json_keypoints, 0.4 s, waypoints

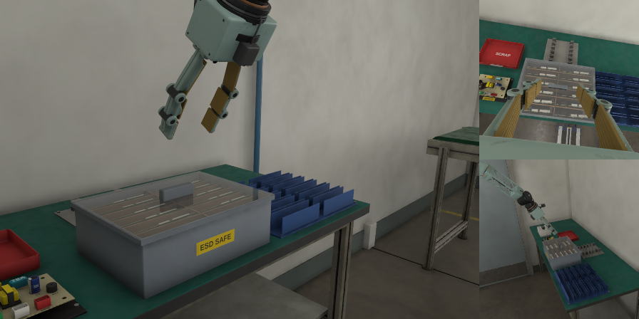R 867 250 1030, 53 1 -85, 2 -100 0, 92. Base. Camera 229 761 1160, 68 -69 -24, -71 -71 2
{"arm": {"points": [803.5, 249.0, 1131.5, 866.4, 306.0, 1029.7, 868.3, 193.5, 1030.1]}, "base": [0.0, 0.0, 0.000]}

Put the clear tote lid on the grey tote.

{"done": true}
